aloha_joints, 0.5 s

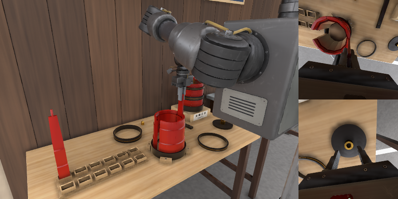R joints 81 49 -124 79 -49 2 -57, 498 -468 76, -1 0 -100, -1 -100 0, 54. L joints 106 -8 -112 87 -66 17 5, 488 -39 297, 0 0 -100, -1 -100 0, 9. Torso joints 824. Base. Camera -191 620 631, 78 -52 -35, -56 -83 0
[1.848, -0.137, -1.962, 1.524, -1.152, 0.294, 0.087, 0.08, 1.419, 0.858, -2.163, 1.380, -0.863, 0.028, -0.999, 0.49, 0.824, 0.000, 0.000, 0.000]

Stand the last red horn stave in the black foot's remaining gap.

[1.847, -0.137, -1.962, 1.525, -1.152, 0.291, 0.088, 0.31, 1.419, 0.859, -2.163, 1.380, -0.863, 0.028, -0.999, 0.49, 0.824, 0.000, 0.000, 0.000]
